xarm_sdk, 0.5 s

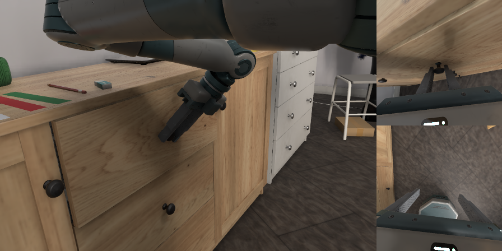R 587 66 235, 0 0 -100, 0 -100 0, 128. L 329 696 81, -27 61 -75, 94 -1 -34, 34. Camera -198 236 355, 75 57 -33, 59 -81 -5
right.set_servo_cartesian([586.9, 66.2, 235.3, 179.9, 0.1, 0.0])
right.set_gripper_position(850)
left.set_servo_cartesian([328.8, 695.9, 80.6, -155.3, -34.5, 75.0])
left.set_gripper_position(226)

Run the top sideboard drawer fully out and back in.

right.set_servo_cartesian([586.9, 65.9, 235.3, 179.9, 0.1, 0.0])
left.set_servo_cartesian([329.6, 725.6, 81.2, -155.1, -35.4, 74.9])
left.set_gripper_position(0)
